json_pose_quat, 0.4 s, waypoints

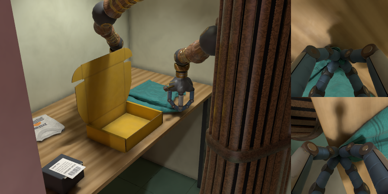R 386 13 37, 0 0 -100, 85 -53 0, 7, tips 0 -14 175, 13 -1 173, 0 13 173, -13 -1 173. L 767 213 39, 3 2 -100, 88 47 4, 9, tips 0 15 174, 12 1 173, 0 -13 173, -12 0 173. Base. Camera -875 864 829, 80 -41 -43, -46 -89 -1
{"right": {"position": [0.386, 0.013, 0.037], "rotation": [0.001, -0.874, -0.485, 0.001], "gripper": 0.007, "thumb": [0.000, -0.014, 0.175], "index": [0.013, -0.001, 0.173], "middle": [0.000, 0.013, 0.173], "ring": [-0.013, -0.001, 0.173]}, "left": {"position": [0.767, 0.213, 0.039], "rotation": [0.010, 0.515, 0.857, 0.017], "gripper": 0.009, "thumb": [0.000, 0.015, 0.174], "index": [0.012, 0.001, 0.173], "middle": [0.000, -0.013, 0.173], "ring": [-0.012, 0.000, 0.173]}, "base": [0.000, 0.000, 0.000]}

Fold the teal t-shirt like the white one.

{"right": {"position": [0.384, 0.011, 0.030], "gripper": 0.000, "thumb": [0.000, 0.001, 0.166], "index": [-0.009, 0.000, 0.158], "middle": [0.000, -0.009, 0.159], "ring": [0.009, 0.000, 0.158]}, "left": {"position": [0.770, 0.213, 0.032], "rotation": [0.010, 0.515, 0.857, 0.018], "gripper": 0.000, "thumb": [0.000, -0.001, 0.164], "index": [-0.011, 0.000, 0.156], "middle": [0.000, 0.010, 0.157], "ring": [0.010, 0.000, 0.157]}}
